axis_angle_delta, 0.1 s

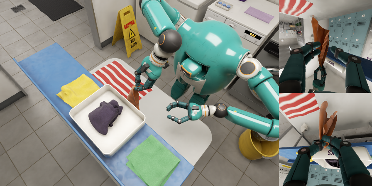R 539 -45 1229, 34 -23 -91, 25 96 -15, 0, tips 0 -5 145, 12 0 144, -12 3 148. L 445 84 1038, 67 -72 -18, 73 68 -1, 26, tips 0 22 146, 12 -21 147, -12 -21 146. Base. Camera 845 239 1809, -41 -37 -83, -70 72 2

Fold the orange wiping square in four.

right position: 0.0 0.1 0.1; rotation: 0.24 -0.31 -0.92 3.8; gripper: 0.0; thumb: 0.0 3.1 -2.1; index: 0.0 -1.8 -1.1; middle: 0.0 -2.7 -1.7
left position: -0.1 0.0 0.2; rotation: 0.00 0.00 1.00 1.0; gripper: 2.6; thumb: 0.0 0.0 0.0; index: 0.0 0.0 0.0; middle: 0.0 0.0 0.1
base: 0.0 0.0 0.0
